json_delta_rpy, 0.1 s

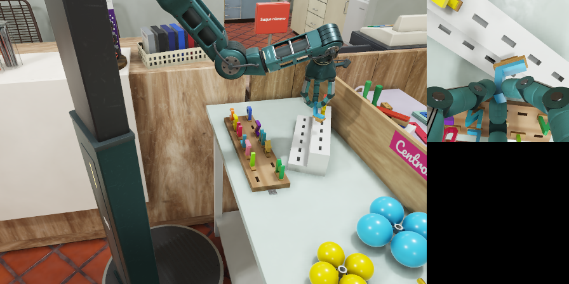R 504 -255 192, 6 0 -100, -74 -67 -4, 8, tips 0 -11 152, 11 6 152, -11 6 152. Base. Camera -312 -825 677, 48 67 -56, 81 -58 -1

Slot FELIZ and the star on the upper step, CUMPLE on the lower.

{"arm": {"position": {"x": 14.0, "y": 2.2, "z": -1.9}, "rotation": {"roll": 1.4, "pitch": 2.2, "yaw": -8.1}, "grip": 0.00}}
